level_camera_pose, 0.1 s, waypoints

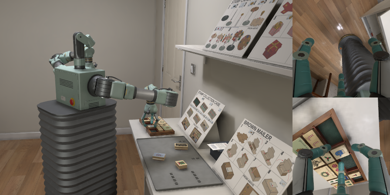R 43 637 1730, 2 100 1, -74 1 67, 60, tips 0 -38 146, 33 19 147, -33 19 146. L -420 394 1956, 0 100 0, 100 0 9, 142, tips 0 82 147, 71 -41 147, -71 -41 147. Base. Camera 1507, 0 25 97, 100 -2 0
R511659682502600501426501567060t500500500i500500500m500500500 L395598739500600500600500509142t500500500i500500500m500500500 B500500500

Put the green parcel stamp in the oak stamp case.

R513654674502600501426500568062t500499500i501501500m499501500 L395598739500600500600500508142
